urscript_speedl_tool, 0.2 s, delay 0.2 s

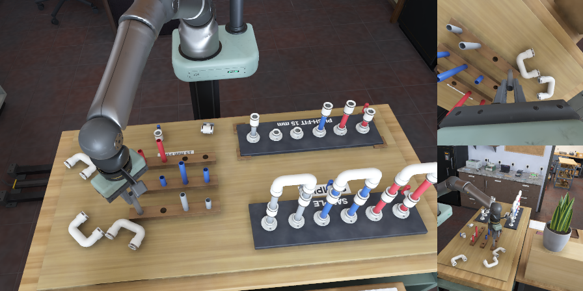R -232 679 366, 0 100 0, -65 0 -76, 13. Base. Camera 803, -3 80 60, 100 4 0

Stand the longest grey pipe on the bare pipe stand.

speedl(in_tool([0.014, -0.058, -0.212, 0.00, 0.00, 0.00]), a=5)
rq_move(255)
set_base([0.000, 0.000, 0.00])
